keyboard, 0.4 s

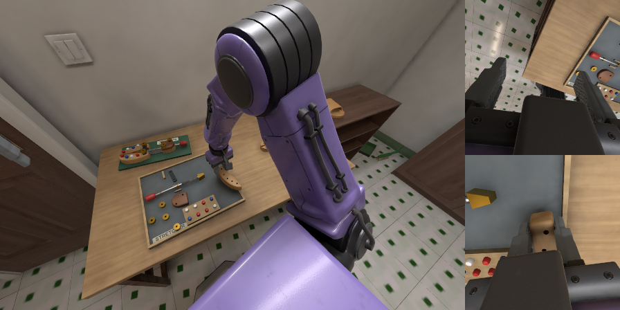R -49 535 385, 0 100 0, 82 0 57, 33. L -533 282 198, 0 100 0, 78 0 63, 94. Base. Head -39 49. Camera 597, 0 75 66, 100 0 0

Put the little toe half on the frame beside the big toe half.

R> d85 r20 w51 q21 x33
